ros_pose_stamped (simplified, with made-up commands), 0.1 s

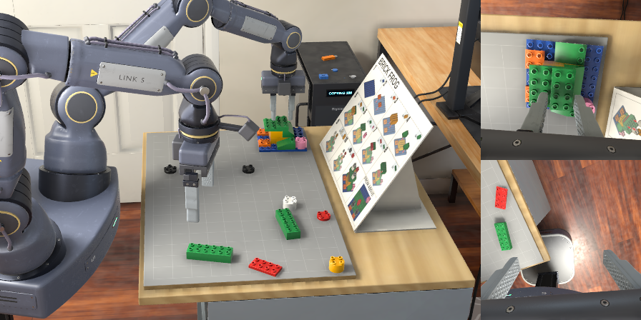R 421 -160 288, 0 0 -100, 0 -100 0, 110. L 476 587 94, 0 0 -100, 98 22 0, 34. Base. Camera 689 -1326 1031, -15 86 -49, 99 17 1
right_pose: {position: {x: 0.4214, y: -0.1600, z: 0.2878}, orientation: {x: 1.000, y: 0.000, z: -0.001, w: 0.001}}
right_gripper: {position: 0.1100}
left_pose: {position: {x: 0.4756, y: 0.5873, z: 0.0939}, orientation: {x: -0.626, y: -0.780, z: -0.002, w: 0.001}}
left_gripper: {position: 0.0337}
base: {forward: 0.0000, left: 0.0000, turn_left: 0.000}

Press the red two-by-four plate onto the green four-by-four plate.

right_pose: {position: {x: 0.4215, y: -0.1601, z: 0.2875}, orientation: {x: 1.000, y: 0.000, z: -0.001, w: 0.001}}
left_pose: {position: {x: 0.4794, y: 0.5413, z: 0.1057}, orientation: {x: -0.639, y: -0.769, z: -0.001, w: 0.001}}
left_gripper: {position: 0.0607}
base: {forward: 0.0000, left: -0.0001, turn_left: 0.000}
